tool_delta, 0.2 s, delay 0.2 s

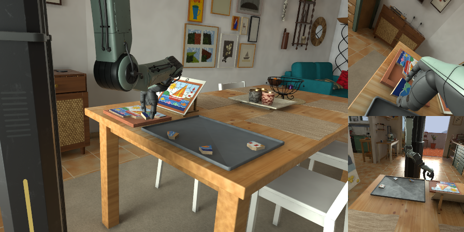R -102 305 1119, -5 99 9, -58 -10 81, 31, tips 19 21 149, 19 89 150, 8 54 76, -13 51 67. Base. Camera 371, 1 27 96, 100 -5 0

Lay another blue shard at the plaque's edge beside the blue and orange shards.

R532585517494503476484t501512499i501488498m500500500r500500500 B500500500
